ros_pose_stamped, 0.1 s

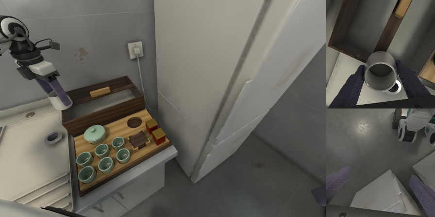R 270 -320 1000, 0 0 -100, 0 100 0, 128. L 444 535 935, 1 2 -100, -19 -98 -2, 65. Base. Camera 150 19 1273, 70 17 -69, 23 -97 0
right_pose: {position: {x: 0.2697, y: -0.3196, z: 1.0003}, orientation: {x: 0.001, y: 1.000, z: -0.001, w: 0.000}}
right_gripper: {position: 0.1280}
left_pose: {position: {x: 0.4436, y: 0.5347, z: 0.9345}, orientation: {x: -0.995, y: 0.095, z: -0.002, w: 0.009}}
left_gripper: {position: 0.0654}
base: {forward: 0.0000, left: 0.0000, turn_left: 0.000}

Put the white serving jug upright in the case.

right_pose: {position: {x: 0.2699, y: -0.3197, z: 1.0001}, orientation: {x: 0.001, y: 1.000, z: 0.000, w: 0.001}}
left_pose: {position: {x: 0.4521, y: 0.4784, z: 0.9332}, orientation: {x: -0.995, y: 0.101, z: 0.001, w: 0.003}}
left_gripper: {position: 0.0554}
base: {forward: -0.0001, left: -0.0001, turn_left: 0.000}
